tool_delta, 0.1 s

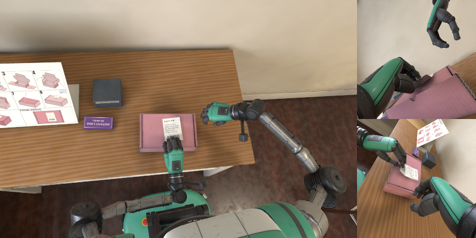R 257 955 313, 0 100 1, -98 0 22, 21, tips 15 29 124, 21 65 126, 4 65 125, -13 66 122, -28 67 109. L 114 1002 245, -9 53 85, 7 85 -52, 0, tips 15 -41 124, 21 -52 125, 3 -51 125, -12 -49 121, -27 -50 109. Base. Camera 1105, 12 94 32, 99 -13 0

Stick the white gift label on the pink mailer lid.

R500500500500500500499t500500500m500499499r500501500l500500500 L498500500500505503500t501487495i499509496m501505498r500501500l500500500 B500500500
